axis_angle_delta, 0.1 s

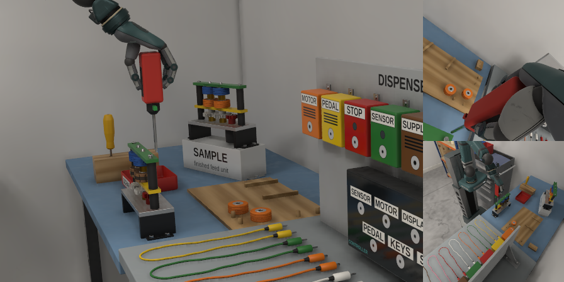R 503 -99 1160, 2 1 -100, 96 -28 1, 36, tips 15 22 124, 21 72 125, 4 75 125. Base. Camera 59 -1483 1320, 38 90 -20, 92 -40 -6

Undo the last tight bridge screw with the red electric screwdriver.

position: 0.0 0.1 0.1; rotation: 0.50 -0.68 0.54 0.1; gripper: 2.1; thumb: 0.2 3.8 -1.4; index: 0.0 -2.5 -0.8; middle: 0.1 -1.5 -0.5
base: 0.0 0.0 0.0
